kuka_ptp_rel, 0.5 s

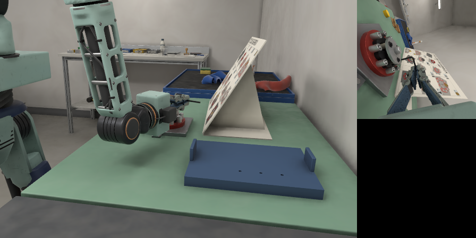R joints 29 73 11 105 83 79 -86, 509 138 944, 33 94 0, 1 0 100, 3. Torso joints 437. Base. Camera 623 -681 1137, -14 95 -29, 99 15 2

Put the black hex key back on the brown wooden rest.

PTP_REL {A1 -11.93, A2 -12.20, A3 -4.24, A4 -0.52, A5 -8.67, A6 -8.19, A7 12.60}
GRIP(0.0)
SET_torso({t1 -0.8})
